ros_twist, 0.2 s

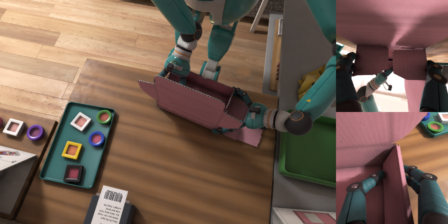R 473 44 31, 71 -2 -70, -2 -100 1, 31, tips 0 -24 145, 12 24 146, -12 24 146. L 438 255 38, -2 -83 -55, 100 -1 -2, 126, tips 0 83 141, 12 -82 141, -12 -87 138. Base. Camera 822 241 817, -34 -19 -92, -46 89 -1

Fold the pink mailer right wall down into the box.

right_twist: {linear: {x: 0.000, y: 0.000, z: 0.000}, angular: {x: 0.00, y: 0.00, z: 0.00}}
right_gripper: {position: 0.008}
right_thumb: {thumb_x: 0.000, thumb_y: 0.011, thumb_z: -0.002}
right_index: {index_x: 0.000, index_y: -0.012, index_z: -0.003}
right_middle: {middle_x: 0.000, middle_y: -0.018, middle_z: -0.004}
left_twist: {linear: {x: 0.000, y: 0.000, z: 0.000}, angular: {x: 0.00, y: 0.00, z: 0.00}}
left_gripper: {position: 0.126}
left_thumb: {thumb_x: 0.000, thumb_y: -0.005, thumb_z: 0.002}
left_index: {index_x: 0.000, index_y: 0.007, index_z: 0.004}
left_middle: {middle_x: 0.000, middle_y: 0.012, middle_z: 0.008}
cmd_vel: {linear: {x: 0.000, y: 0.000}, angular: {z: 0.00}}
